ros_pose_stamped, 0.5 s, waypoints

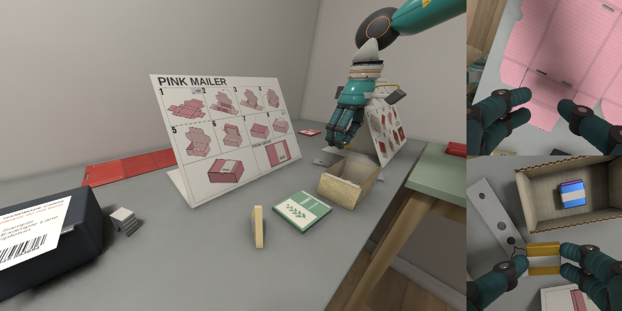R 238 -553 908, 1 -1 -100, 29 96 -1, 29, tips 0 -24 145, 12 23 146, -12 23 147. L 363 288 973, 0 0 -100, 97 23 0, 25, tips 0 22 145, 12 -20 146, -12 -21 147. Base. Head -46 25. Camera 171 -66 1049, 63 -65 -42, -72 -70 0
right_pose: {position: {x: 0.2383, y: -0.5531, z: 0.9084}, orientation: {x: 0.147, y: 0.989, z: -0.005, w: 0.008}}
right_gripper: {position: 0.0295}
right_thumb: {thumb_x: 0.0000, thumb_y: -0.0239, thumb_z: 0.1455}
right_index: {index_x: 0.0115, index_y: 0.0226, index_z: 0.1464}
right_middle: {middle_x: -0.0115, middle_y: 0.0227, middle_z: 0.1467}
left_pose: {position: {x: 0.3635, y: 0.2877, z: 0.9727}, orientation: {x: -0.622, y: -0.783, z: 0.001, w: 0.001}}
left_gripper: {position: 0.0252}
left_thumb: {thumb_x: 0.0000, thumb_y: 0.0218, thumb_z: 0.1453}
left_index: {index_x: 0.0115, index_y: -0.0204, index_z: 0.1462}
left_middle: {middle_x: -0.0115, middle_y: -0.0207, middle_z: 0.1466}
base: {forward: 0.0000, left: 0.0000, turn_left: 0.000}
head: {pan: -0.799, tilt: 0.437}

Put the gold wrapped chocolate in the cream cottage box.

right_pose: {position: {x: 0.1932, y: -0.4924, z: 0.9184}, orientation: {x: 0.076, y: 0.997, z: -0.002, w: 0.005}}
right_gripper: {position: 0.0154}
right_thumb: {thumb_x: 0.0000, thumb_y: -0.0139, thumb_z: 0.1425}
right_index: {index_x: 0.0115, index_y: 0.0154, index_z: 0.1446}
right_middle: {middle_x: -0.0115, middle_y: 0.0153, middle_z: 0.1450}
left_pose: {position: {x: 0.3635, y: 0.2874, z: 0.9726}, orientation: {x: -0.622, y: -0.783, z: 0.001, w: 0.001}}
left_gripper: {position: 0.0246}
left_thumb: {thumb_x: 0.0000, thumb_y: 0.0212, thumb_z: 0.1455}
left_index: {index_x: 0.0115, index_y: -0.0203, index_z: 0.1461}
left_middle: {middle_x: -0.0115, middle_y: -0.0211, middle_z: 0.1467}
base: {forward: -0.0002, left: -0.0005, turn_left: -0.001}
head: {pan: -0.784, tilt: 0.437}
